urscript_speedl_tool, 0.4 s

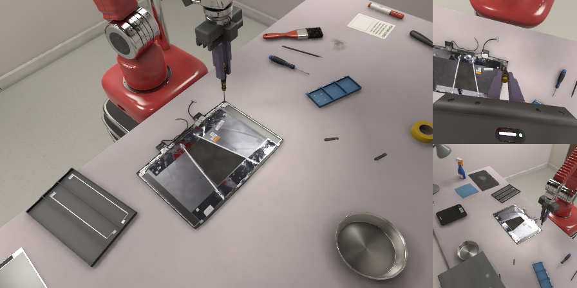R -16 578 658, 2 100 -2, 64 0 77, 17. Camera 720, -5 82 58, 100 6 0

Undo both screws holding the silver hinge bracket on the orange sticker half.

speedl(in_tool([0.000, -0.002, -0.002, 0.06, -0.02, 1.71]), a=5)
rq_move(239)
